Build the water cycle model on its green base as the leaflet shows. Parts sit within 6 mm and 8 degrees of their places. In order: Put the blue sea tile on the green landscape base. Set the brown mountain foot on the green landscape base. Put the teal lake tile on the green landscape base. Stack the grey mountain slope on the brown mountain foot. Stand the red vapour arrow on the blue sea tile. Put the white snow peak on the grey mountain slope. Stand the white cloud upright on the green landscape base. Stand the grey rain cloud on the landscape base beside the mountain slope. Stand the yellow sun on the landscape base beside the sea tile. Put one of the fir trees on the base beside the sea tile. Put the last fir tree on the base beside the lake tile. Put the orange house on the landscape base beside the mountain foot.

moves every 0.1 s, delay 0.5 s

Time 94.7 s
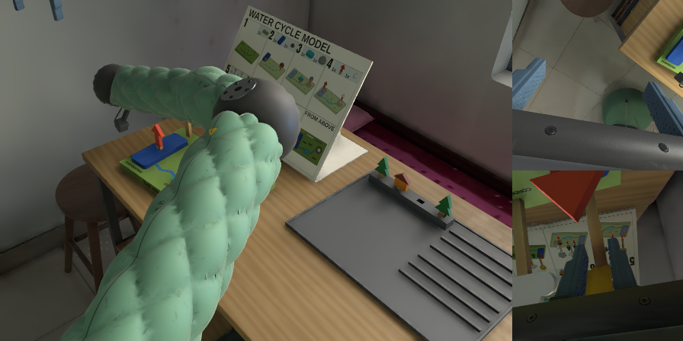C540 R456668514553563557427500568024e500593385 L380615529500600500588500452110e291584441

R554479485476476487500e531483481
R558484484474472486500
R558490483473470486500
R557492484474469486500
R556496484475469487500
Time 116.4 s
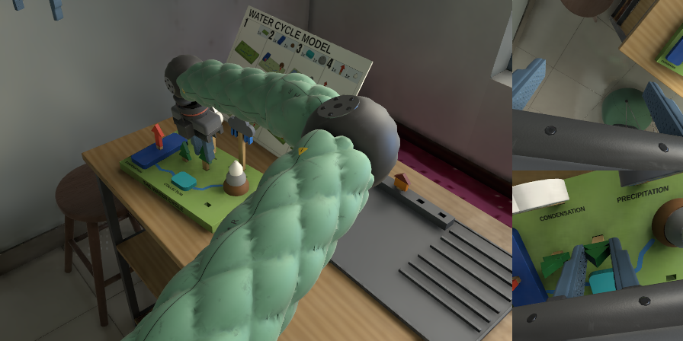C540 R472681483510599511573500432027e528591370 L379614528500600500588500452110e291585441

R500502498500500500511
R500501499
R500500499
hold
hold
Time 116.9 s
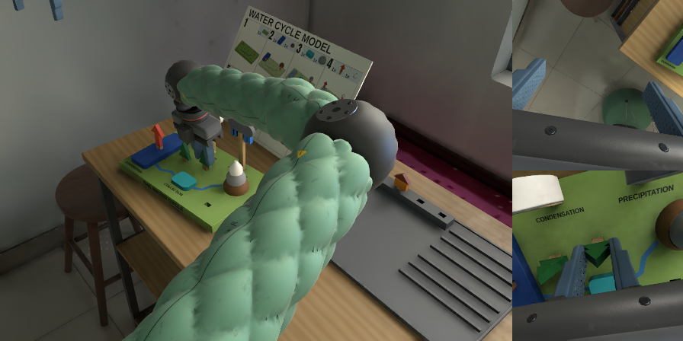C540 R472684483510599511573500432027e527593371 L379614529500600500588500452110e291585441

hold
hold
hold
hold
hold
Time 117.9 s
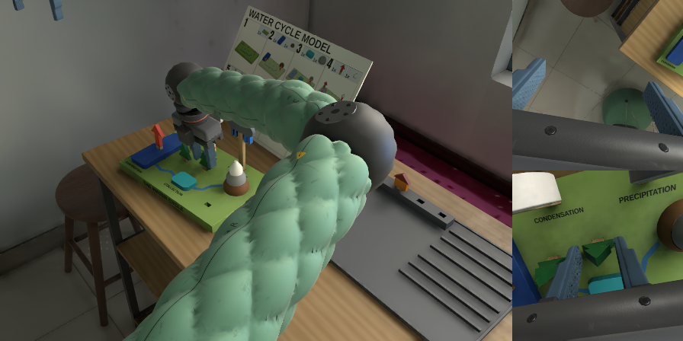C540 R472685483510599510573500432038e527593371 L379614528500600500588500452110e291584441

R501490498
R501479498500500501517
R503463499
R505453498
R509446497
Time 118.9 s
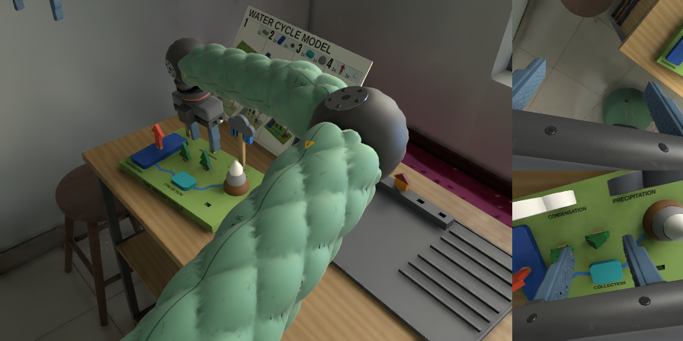C540 R473669483509599510573500432055e529587369 L379614528500600500588500452110e291584441

R553481491500502500500
R555491490500502500500
R556500490500502500500
R555506491500502499500e514511490
R555511491500503499500e513513491
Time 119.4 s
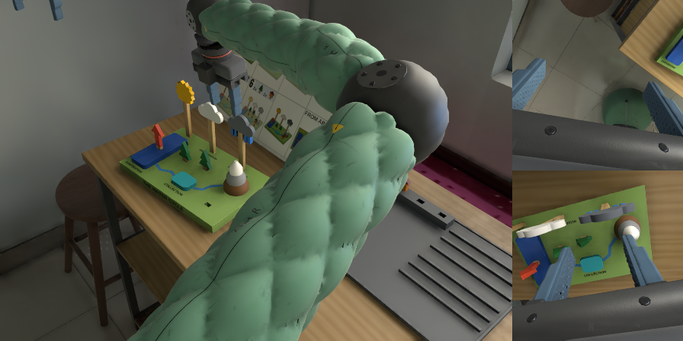C540 R488645480509599510572501430055e535575360 L379614528500600500588500452110e291584441

R553513491500502500500e513516492
R552516490500502500500e513520493
R553518490500502500500e511519494
R552519491500502500500
R553519491500502500500
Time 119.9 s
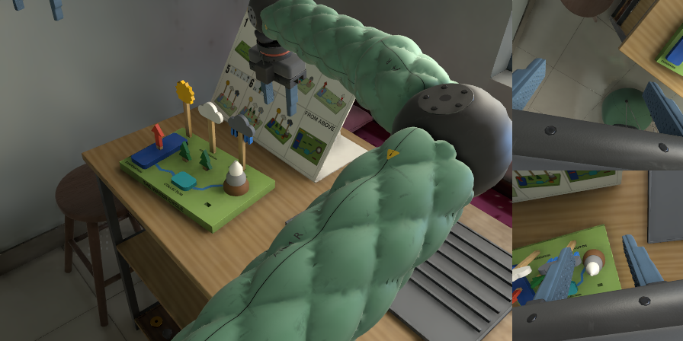C540 R516644475510599510569500428055e547575349 L380614528500600500588500452110e291585441

R551519491500502500500
R552519491500502500500
R551521491500502500500
R552522491500502499500
R548523491501502499500e501521504
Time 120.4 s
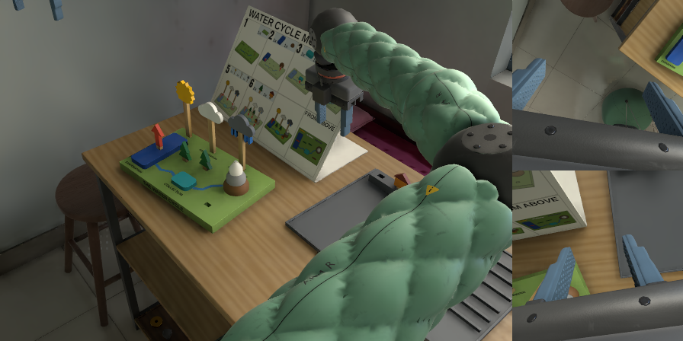C540 R544654471510599509566500425055e556581340 L380614528500600500588500452110e291585440

R544524492501502500500e499521506
R532521494
R517517496
R507508498500500499500
R502501498
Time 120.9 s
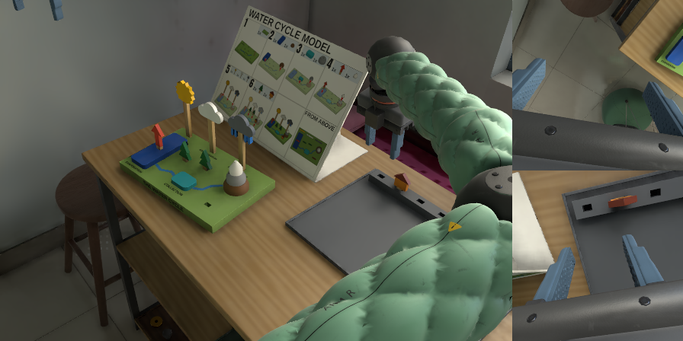C540 R571665466510599508564500423055e562590335 L380614528500600500588500452110e291585440

hold
R500499498
hold
hold
R499499499
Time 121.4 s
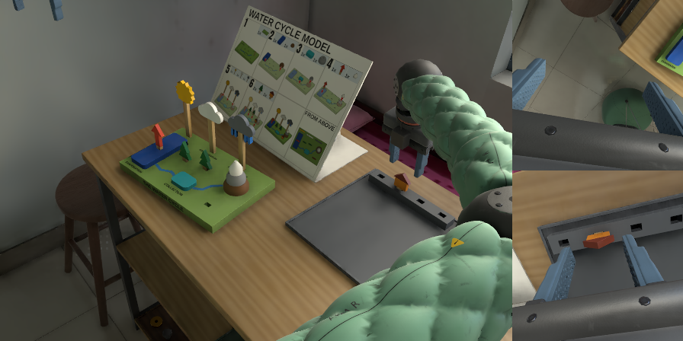C540 R582674464511599509563500422055e564595334 L379614529500600500588500452110e290585440

hold
hold
hold
R500503498
R500509498
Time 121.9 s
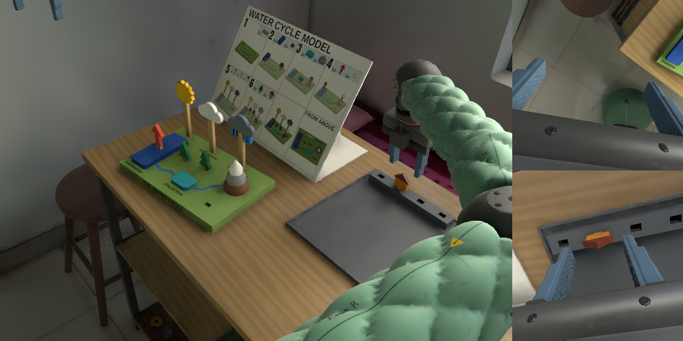C540 R582674464511599509563500422055e564595334 L380614528500600500588500452110e290585440

R501516498
R501519499
R500517499
R500512498
R500506498
hold
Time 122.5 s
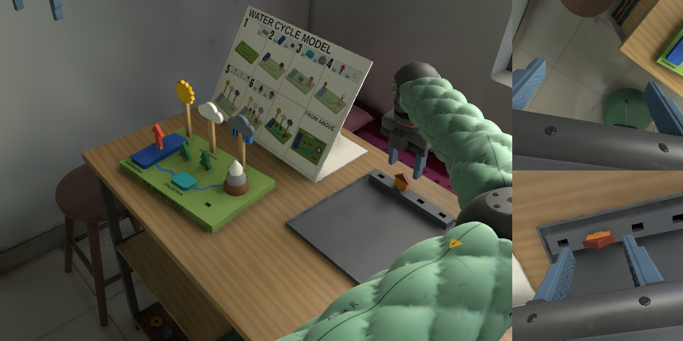C540 R582676464511599509563500422055e564596334 L379614528500600500588500452110e290585440

hold
R501498498500500500478
hold
hold
hold
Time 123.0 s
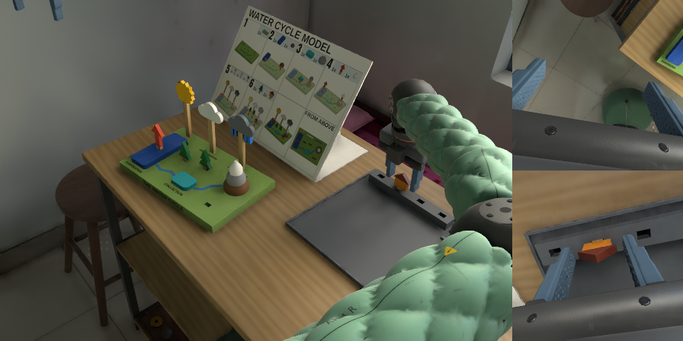C540 R582685464511599509563500422055e563601335 L379614528500600500588500452110e290585440

R500497499
R500490499
R499480499500500500490
R494465497
R486455496
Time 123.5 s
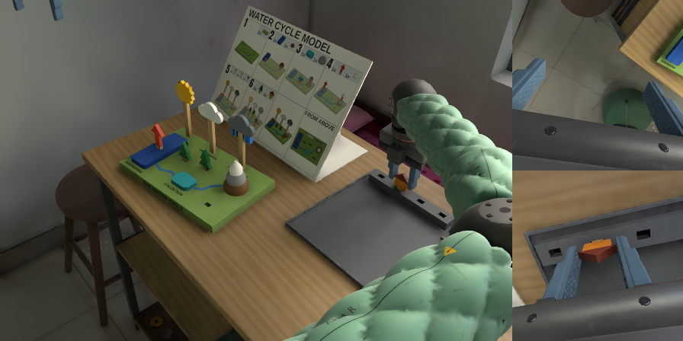C540 R582684464511599509563500422041e563601335 L379614528500600500588500452110e290585440

R471456495500499500500
R457468493500498500500e495484504
R448483492500498500500e494487505
R445493492500498501500
R443500491500498501500
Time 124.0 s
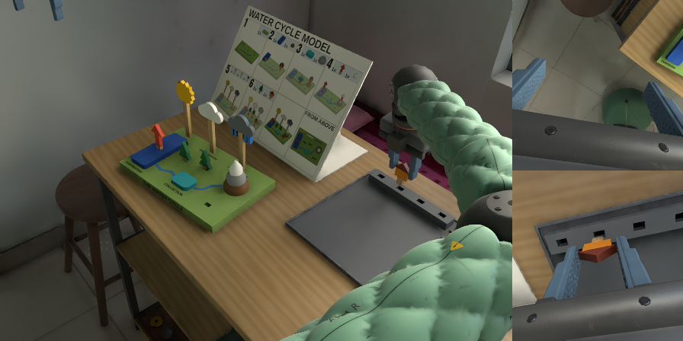C540 R580674464511599509563500422040e564597334 L380614529500600500588500452110e290585440

R443501491500497501500
R442502491
R442502491500498500500
R443502491500498500500e487499519
R443502491500497500500e486498519
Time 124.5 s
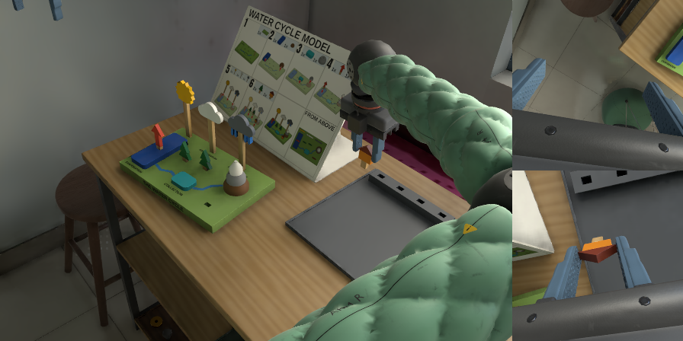C540 R556663461511599509565500424040e564586331 L379614529500600500588500452110e291585440

R443502491500497501500e485501521
R443502491e484502522
R443501491500498501500
R443502491500497500500
R444505491
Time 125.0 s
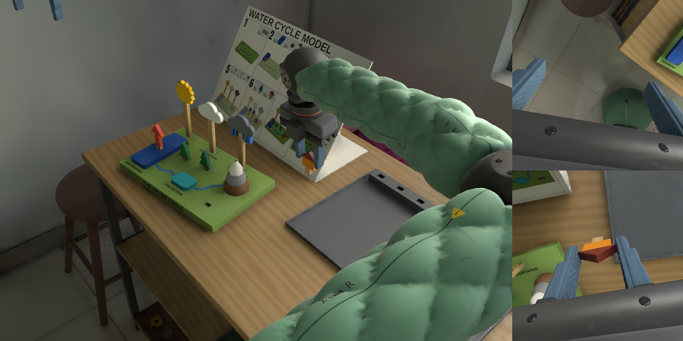C540 R526665458511599510568500427040e562583334 L379614528500600500588500452110e291585440

R445508492500498500500
R449517492500498501500e478510527
R458525493500498501500
R475526495
R490522497
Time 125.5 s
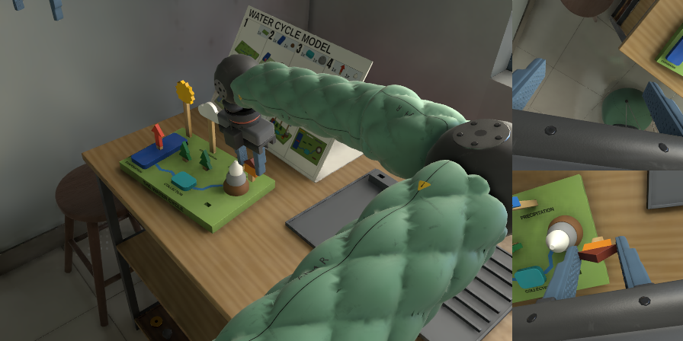C540 R496667455510599510571500430040e555581342 L379614528500600500588500452110e291585441

R499511498
hold
hold
hold
hold
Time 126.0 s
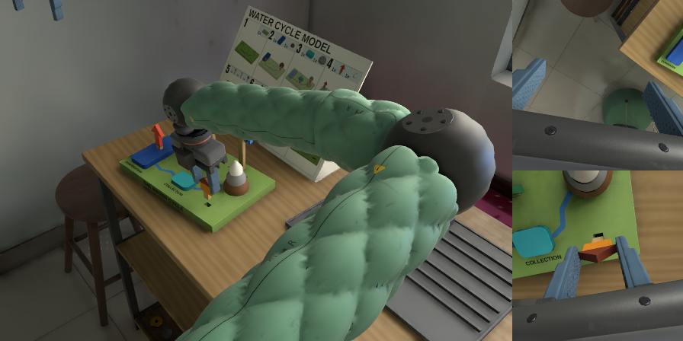C540 R475678452510599510573500432040e547584352 L379615529500600500588500452110e291584441

hold
R501498499
hold
hold
hold
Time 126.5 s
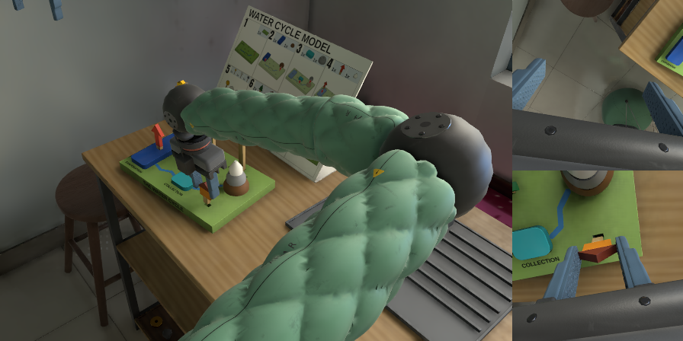C540 R475680452509599510573500432040e547586353 L379614528500600500588500452110e291584441

hold
R500500499
R501502499500500499500
R501504499
R500504499
R500504499
R500504498
R500505499
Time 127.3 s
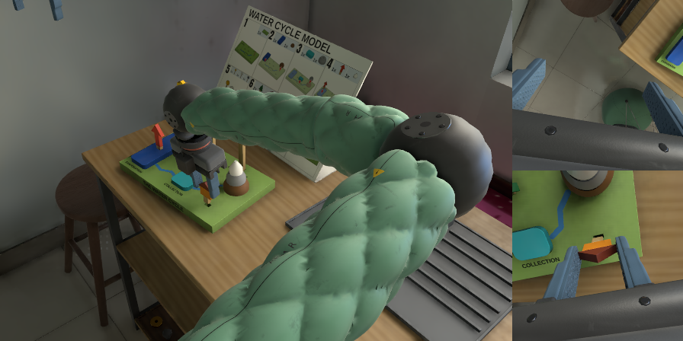C540 R475680452509599510573500432040e547586353 L379614528500600500588500452110e291584441

R501505499
R501504499
R500503499500500500512
R500501499
R500500499
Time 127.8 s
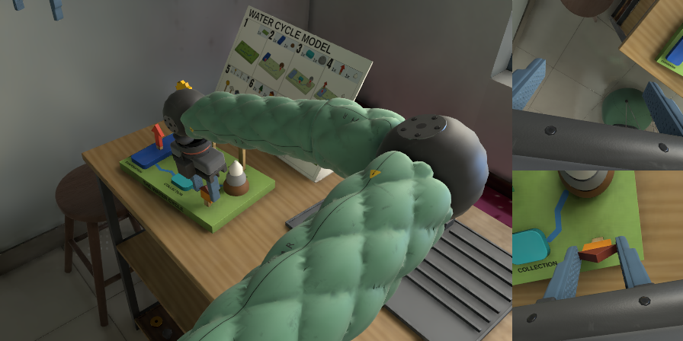C540 R475683452510599510573499432040e546587354 L379614528500600500588500452110e291584441

hold
hold
hold
hold
hold
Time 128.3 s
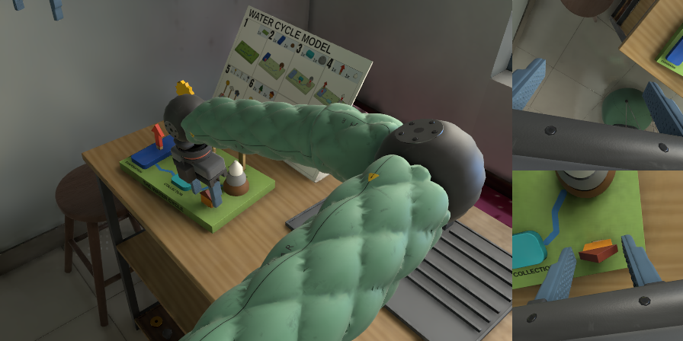C540 R475685453510599510573499432052e546589354 L379614528500600500588500452110e291584441

hold
hold
hold
hold
hold
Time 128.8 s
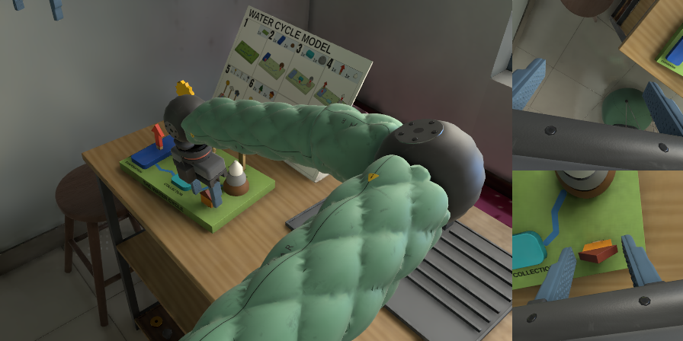C540 R475686453510599510573499432052e546589354 L379614528500600500588500452110e291584441

hold
hold
R500490498
R500480498500500500518
R500465498
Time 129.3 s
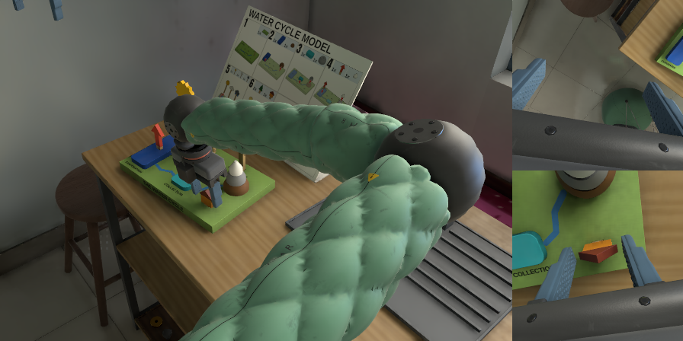C540 R475686453510599510573499432052e546589354 L379614528500600500588500452110e291584441

R499453497e498480497
R497445495e497475496
R495442492e497475495
R492445489e497477495
R488447485e496477495
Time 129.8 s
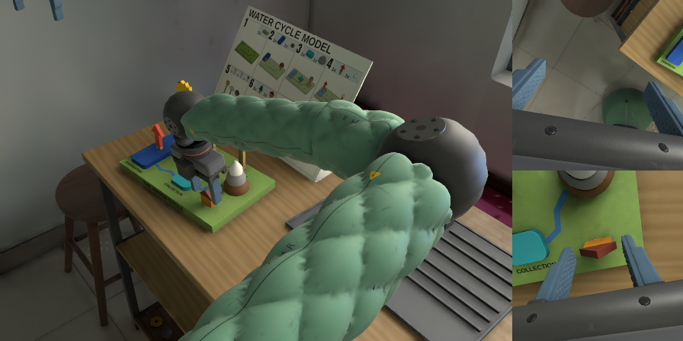C540 R475682452510599510573499432058e546587354 L380614529500600500588500452110e291584441

R481453478e495479496
R476460472e495482497
R473471468e495485498
R475483470
R482498478
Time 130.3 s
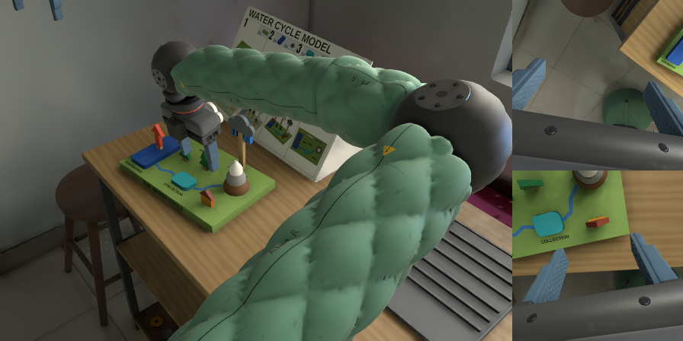C540 R473655450510599510573499432070e547573349 L379614528500600500588500452110e291585441

R492507489 L501498499
R498508496
hold
R500499498
hold
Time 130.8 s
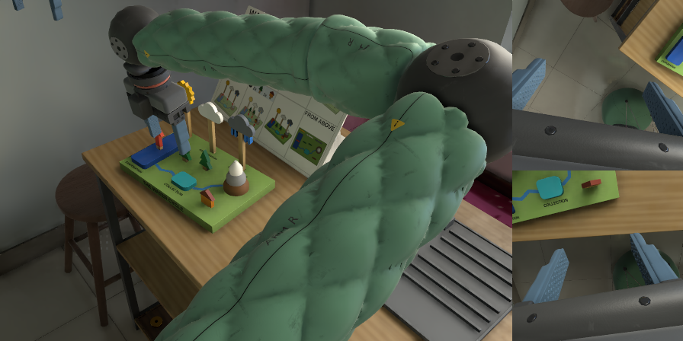C540 R460638437510599510573499432070e545561345 L379614528500600500588500452110e291585441

hold
hold
hold
hold
hold
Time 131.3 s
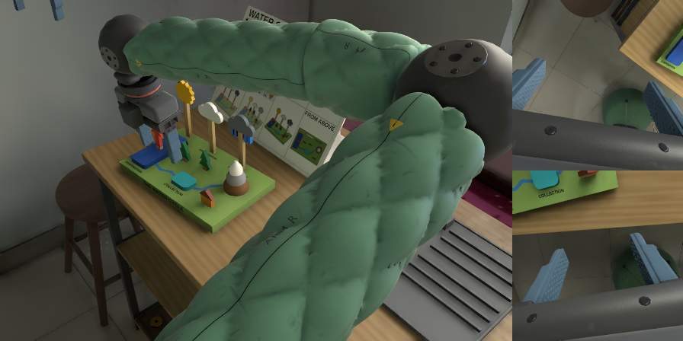C540 R458640434510599510573499432070e545562345 L380615529500600500588500452110e291585441

hold
hold
hold
hold
hold
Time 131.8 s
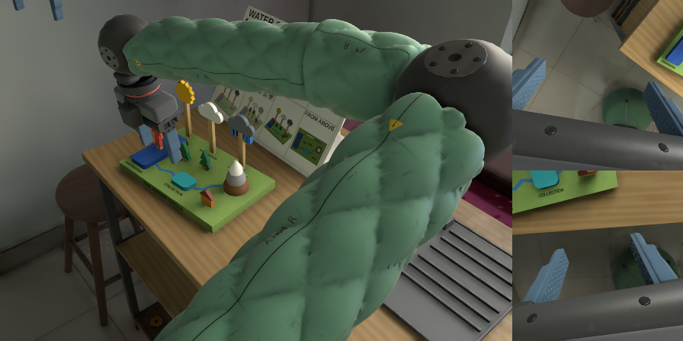C540 R458640434510599510573499432070e545562345 L380614529500600500588500452110e291585441

hold
hold
hold
hold
hold
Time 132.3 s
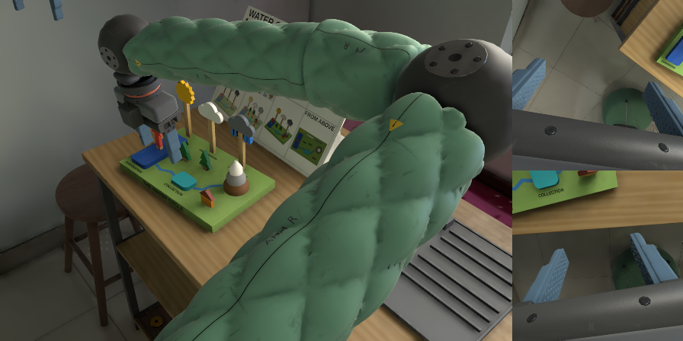C540 R458640434510599510573499432070e545562345 L379614529500600500588500452110e291585441

done
